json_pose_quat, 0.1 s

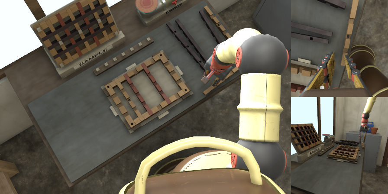R 501 -94 96, 0 1 -100, -76 -65 -1, 28. Camera 73 235 1479, 28 -3 -96, -15 -99 -1
{"arm": {"position": [0.501, -0.094, 0.096], "rotation": [0.005, -0.909, 0.416, 0.002], "gripper": 0.028}}

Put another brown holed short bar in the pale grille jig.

{"arm": {"position": [0.504, -0.139, 0.086], "rotation": [0.001, -0.867, 0.498, 0.001]}}
